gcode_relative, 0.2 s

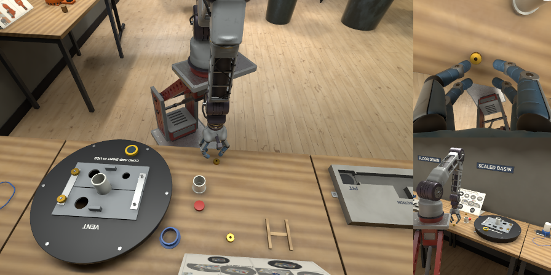R 486 -152 63, 4 -2 -100, -33 -94 1, 36, tips 18 -26 146, 18 26 146, -18 26 147, -18 -26 146. Base. Camera 968 -509 836, -55 36 -75, 52 85 3

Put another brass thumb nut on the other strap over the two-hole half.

G91 G1 X1.1 Y8.5 Z-2.1 A-0.2 B0.1 C2.2 S36.0
